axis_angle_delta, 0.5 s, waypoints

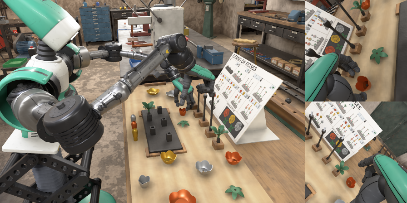R 577 -205 258, 1 0 -100, 94 35 1, 72, tips 15 -12 123, 15 106 124, 6 44 75, -10 40 66, -22 39 59. L 610 122 60, 1 0 -100, -65 76 0, 46, tips 15 -17 124, 24 -77 125, 6 -77 125, -10 -40 66, -22 -39 60. Base. Camera 360 -895 598, 9 89 -44, 99 -12 -4

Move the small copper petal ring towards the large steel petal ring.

right position: 0.0 0.0 0.0; gripper: 7.2; thumb: 0.0 0.0 0.0; index: 0.0 0.0 0.0; middle: 0.0 -0.1 -0.1; ring: 0.0 0.0 0.0; little: 0.0 0.0 0.0
left position: 0.0 0.0 -1.7; rotation: -0.04 -0.24 0.97 0.1; gripper: 4.6; thumb: 0.0 0.1 0.0; index: 0.0 0.0 0.0; middle: 0.0 0.0 0.0; ring: -0.1 0.0 0.0; little: 0.0 0.0 0.0
base: 0.0 0.0 0.0
